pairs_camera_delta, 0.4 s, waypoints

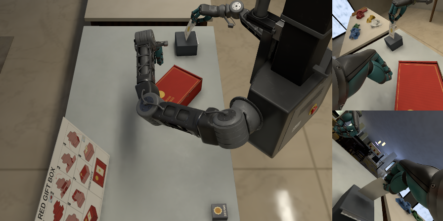R 145 -463 1979, -64 31 71, -77 -36 -53, 0, tips 15 40 123, 24 51 125, 6 52 124, -10 43 56. L -26 -229 1800, 20 72 66, -8 68 -73, 0, tips 14 -39 124, 21 -48 125, 4 -49 125, -13 -51 122. Base. Camera 1416, 1 -64 -77

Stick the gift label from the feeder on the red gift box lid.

R: position x=+2 y=-9 z=-12 rotation rx=-0.4 ry=-2.2 rz=+1.5 thumb thumb_x=+1 thumb_y=+9 thumb_z=-4 index index_x=-2 index_y=-6 index_z=-3 middle middle_x=+0 middle_y=-5 middle_z=-3 ring ring_x=+0 ring_y=+0 ring_z=+0 | L: position x=+0 y=+0 z=+0 thumb thumb_x=+0 thumb_y=-4 thumb_z=-1 index index_x=+0 index_y=-2 index_z=+0 middle middle_x=+0 middle_y=+0 middle_z=+0 ring ring_x=+0 ring_y=+0 ring_z=-1 | base forward=+0 left=+0 turn_left=+0.0
